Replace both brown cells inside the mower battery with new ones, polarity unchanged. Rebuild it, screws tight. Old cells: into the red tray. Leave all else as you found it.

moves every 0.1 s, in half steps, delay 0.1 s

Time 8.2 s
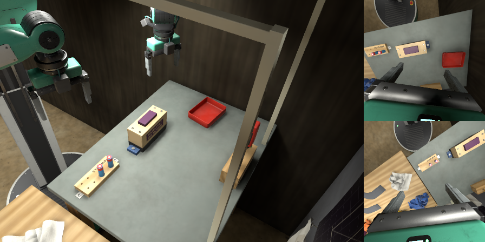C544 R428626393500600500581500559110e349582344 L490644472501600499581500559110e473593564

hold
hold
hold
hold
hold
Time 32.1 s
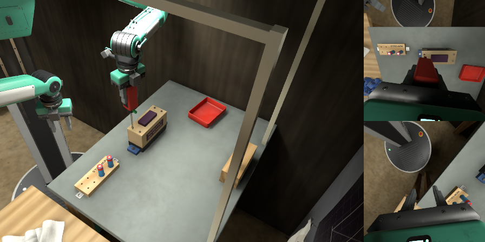C544 R396695437500600500598500521045e349604365 L461661446499600501569500573042e485608535

hold
hold
hold
Le474534507
Le451562509
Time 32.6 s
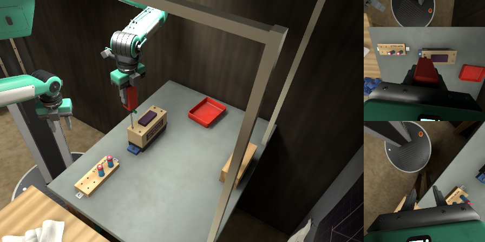C544 R396695437500600500598500521045e349604365 L461661446499600501569500573042e485608535

Le438574509
R499500502 Le437574505
L496520502e435572501
L497520500e433568497
Le430566494
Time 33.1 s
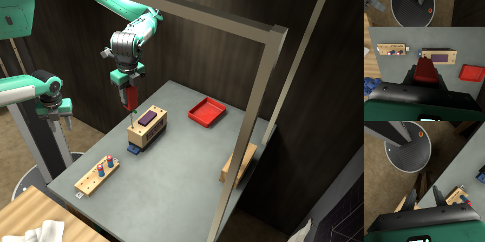C544 R396695437500600500598500521045e349604366 L461661446499600501568500573042e472625535

Le433560494
Le453538498
hold
hold
hold
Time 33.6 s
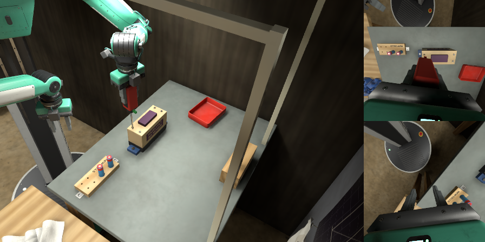C544 R396695437500600500598500521045e349604366 L461661446499600501568499573042e460636533

L497506503e512486510
L497494503e532470511
L497476503e543462504
L496460505e548456501
L501462514e545446514
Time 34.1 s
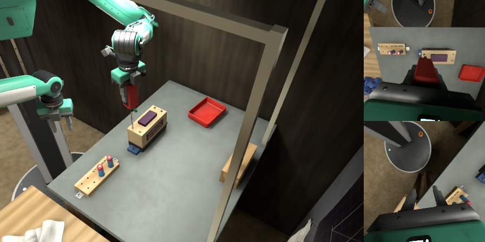C544 R396695437500600500598500521045e349604365 L462658446498600501568500573042e466632534

L513474529e533438535
L533486555
L546494579
L553498593e453448599
L555498594e451444589
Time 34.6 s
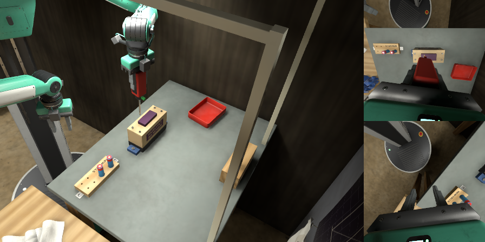C544 R396695437500600500598500521045e349604366 L470654459498600501568501573042e468617548

L550498585e447462571
L542500568e448484548
L525512542e455512523
L510520519
L499514507
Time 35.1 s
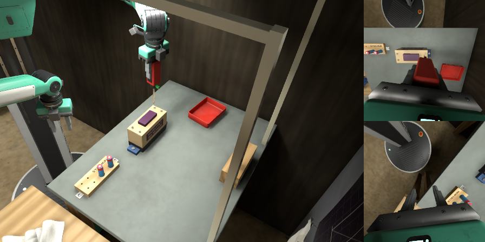C544 R396695437500600500598500521045e349604365 L481656477499600501568500573042e454610565

L499504504
hold
L496496502
L496498499
L497506500
L499516502
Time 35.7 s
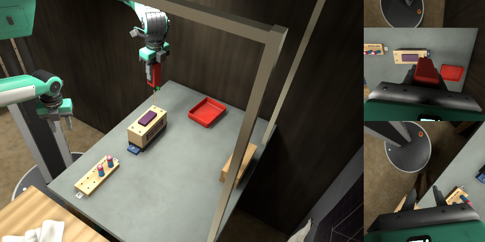C544 R396695437500600500598500521045e349604365 L481658477499600501568500573042e453611565

L497518500
L497514500
L497514500
L496516502
L496516502
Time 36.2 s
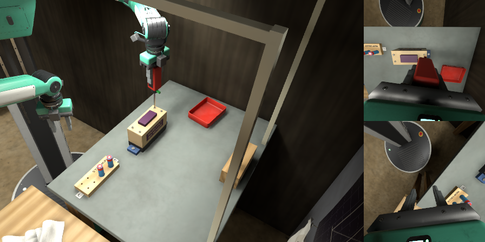C544 R396695437500600500598500521045e349604365 L482662477499600501568500573042e452612565

L497516503499498502500
hold
hold
hold
hold
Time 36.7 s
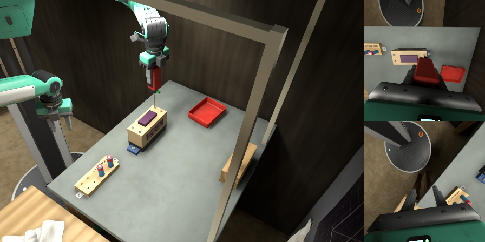C544 R396695437500600500598500521045e349604366 L482662477499600501568499573042e453612565

hold
hold
hold
hold
L497518503
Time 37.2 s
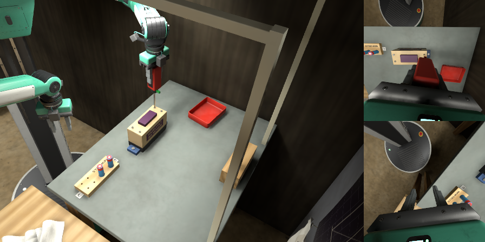C544 R396695437500600500598500521045e349604366 L482661477499600502568499573042e453612565

hold
L497518503
hold
L496518502
hold
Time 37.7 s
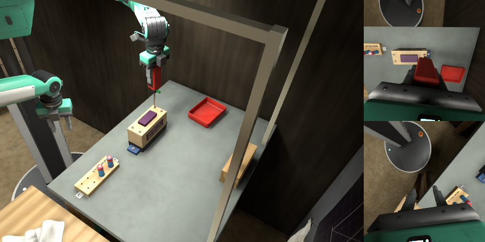C544 R396695437500600500598500521045e349604366 L482661477499600502568499573042e453612564

L497518503
hold
hold
hold
hold
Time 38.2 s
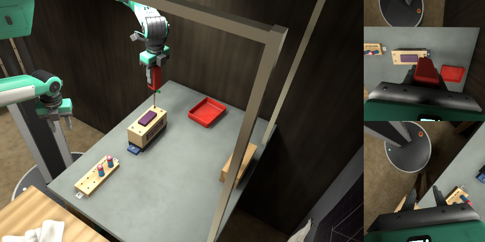C544 R396695437500600500598500521045e349604366 L482661477499600502568499573042e453612564

hold
hold
hold
hold
hold
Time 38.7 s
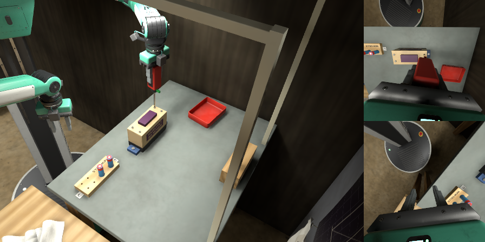C544 R396695437500600500598500521045e349604366 L482661477499600502568499573042e453612564

hold
hold
hold
hold
hold
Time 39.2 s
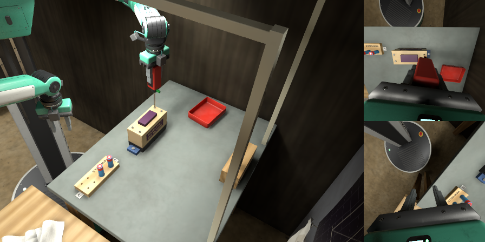C544 R396695437500600500598500521045e349604366 L482661477499600502568499573042e453612564

hold
hold
hold
hold
L497508503
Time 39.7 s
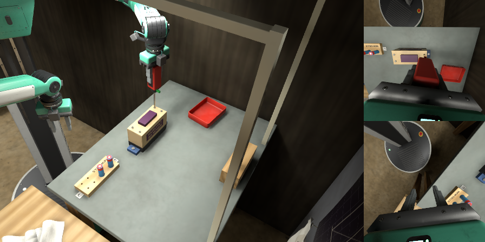C544 R396695437500600500598500521045e349604366 L482661477499600502568499573042e453612564

L497496503
L499480502
L503468497
L518472484
L533488475
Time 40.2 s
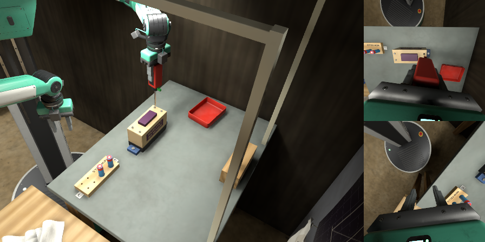C544 R396695437500600500598500521045e349604365 L483658477499600501568500573042e453612564

L532502480
L519510490
L505508497
hold
hold
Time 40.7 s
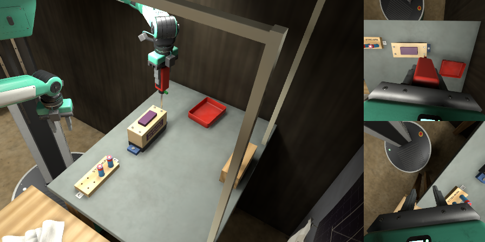C544 R396695437500600500598500521045e349604365 L489658473499600501568500573042e460612560

hold
hold
hold
hold
L499498502
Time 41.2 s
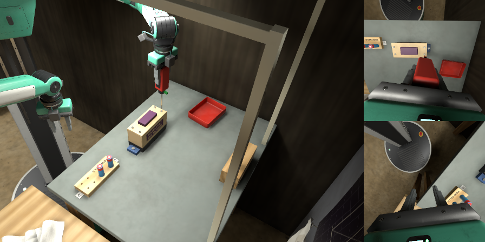C544 R396695437500600500598500521045e349604365 L489658473499600501568500573042e460612560

hold
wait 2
L496502502
L494510501
L494512501
L497512500
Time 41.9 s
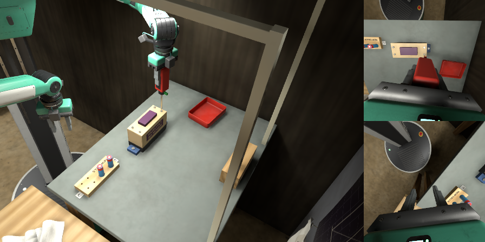C544 R396695437500600500598500521045e349604365 L489660473499600501568500573042e459612560

L497512500
L496516502
L496518502
L497518503499500502500
hold
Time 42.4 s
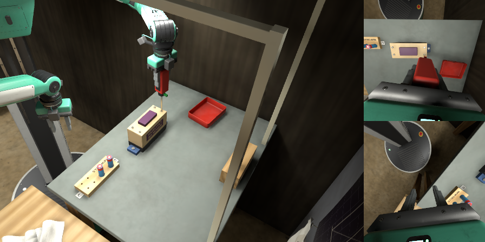C544 R395695437500600500598500521045e349604366 L489661472500600501568499573042e460612560

hold
hold
hold
hold
hold
